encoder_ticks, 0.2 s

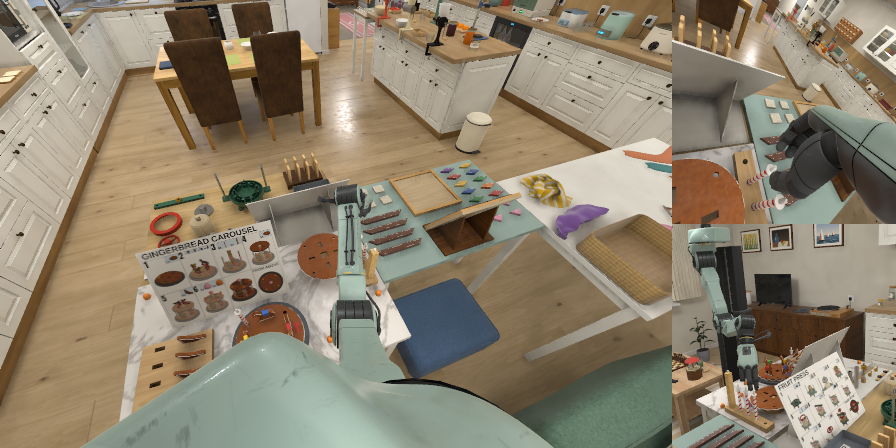R joints -54 32 76 -16 -74 25, 522 549 190, 1 0 -100, 88 48 1, 34, tips 19 30 149, 31 83 150, 8 83 150, -14 48 79. Torso joints 744. Base. Head 54 50. Camera 75 62 940, 38 52 -77, 81 -59 0
1433,2410,2909,1868,1211,2331,34,19,30,149,31,83,150,8,83,150,-14,48,79,744,0,0,2048,2659,2617

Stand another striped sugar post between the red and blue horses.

1436,2401,2873,1871,1252,2342,34,19,30,149,31,83,150,8,83,150,-14,48,79,744,0,0,2048,2659,2617
